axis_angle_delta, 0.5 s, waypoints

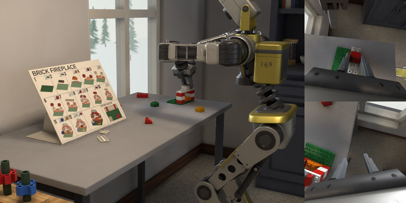R 494 -348 72, 21 10 -97, 43 -90 0, 50. L 407 -213 92, -8 -50 -86, -99 16 0, 31. Base. Camera -439 1731 479, 47 -86 -22, -88 -48 0

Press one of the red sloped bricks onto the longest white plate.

right position: 0.0 0.0 0.0
left position: 0.0 0.0 -0.6; gripper: 0.0
base: 0.0 0.0 0.0
